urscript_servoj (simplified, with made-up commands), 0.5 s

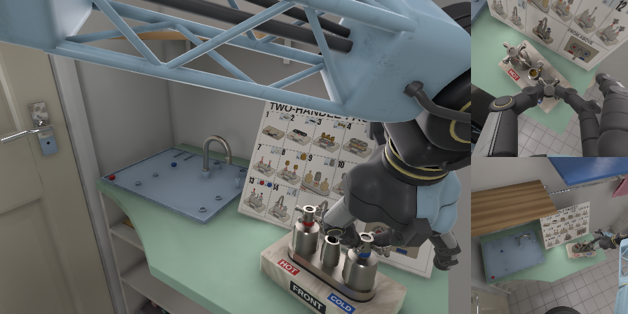R joints 22 14 -22 91 32 69 5, 637 -339 968, 40 20 -90, 52 -85 4, 14, tips 0 -21 175, 30 95 176, 0 17 177, -30 95 176. Torso joints 171. Camera 249 -393 1250, 72 56 -40, 61 -79 -1
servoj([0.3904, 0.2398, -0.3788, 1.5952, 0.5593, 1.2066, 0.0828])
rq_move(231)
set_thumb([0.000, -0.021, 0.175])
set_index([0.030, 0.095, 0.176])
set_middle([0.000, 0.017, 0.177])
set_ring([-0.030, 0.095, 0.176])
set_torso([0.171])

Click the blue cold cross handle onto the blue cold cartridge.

servoj([0.3915, 0.2441, -0.3773, 1.6077, 0.5625, 1.1937, 0.0755])
rq_move(255)
set_thumb([0.000, 0.007, 0.162])
set_middle([0.000, -0.025, 0.153])
set_ring([-0.030, 0.094, 0.176])
